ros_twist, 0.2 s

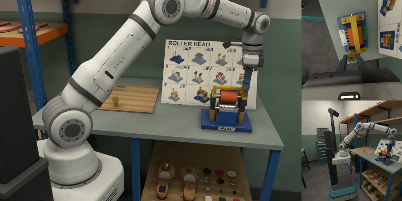R 578 -392 176, 0 0 -100, 98 17 0, 29. Base. Camera -446 -480 547, 83 38 -41, 42 -91 1

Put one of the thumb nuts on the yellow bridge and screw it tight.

twist: {linear: {x: 0.000, y: 0.000, z: 0.000}, angular: {x: 0.00, y: 0.00, z: -2.00}}
gripper: {position: 0.000}
cmd_vel: {linear: {x: 0.000, y: 0.000}, angular: {z: 0.00}}
